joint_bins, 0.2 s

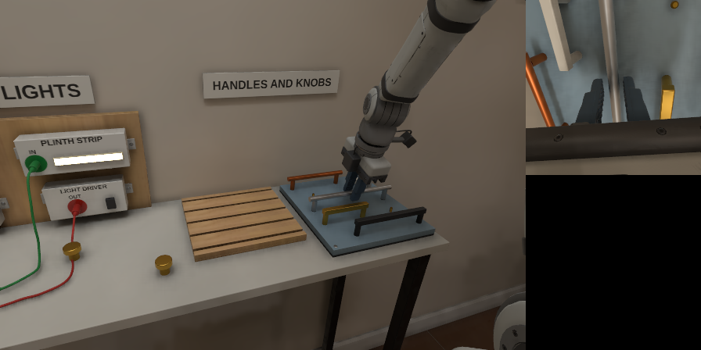R joints 33 22 118 9 25 -112, 495 -260 55, 25 -8 -96, -92 30 -27, 22. Torso joints 464. Camera 96 317 412, 71 -55 -43, -60 -80 3

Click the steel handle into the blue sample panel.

128 123 127 126 134 130 51 128
